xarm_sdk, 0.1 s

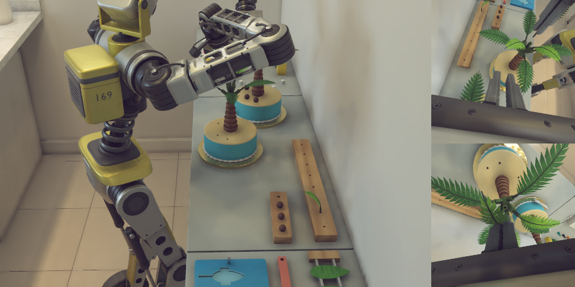R 344 -36 305, 30 9 -95, -28 96 0, 3. L 483 69 328, -32 -63 -71, -88 47 -2, 11. Base. Camera -409 -1335 1001, 40 74 -54, 87 -48 -1
right.set_servo_cartesian([344.4, -36.4, 304.8, -179.9, 18.2, -163.5])
right.set_gripper_position(25)
left.set_servo_cartesian([483.0, 69.5, 328.4, -178.4, -44.7, -119.4])
left.set_gripper_position(85)
base.move(0.0, 0.0, 0.0)

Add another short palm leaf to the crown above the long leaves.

right.set_servo_cartesian([344.6, -35.2, 302.4, -180.0, 18.1, -163.5])
right.set_gripper_position(49)
left.set_servo_cartesian([483.0, 69.5, 328.4, -178.4, -44.8, -119.4])
base.move(-0.1, 0.0, 0.0)
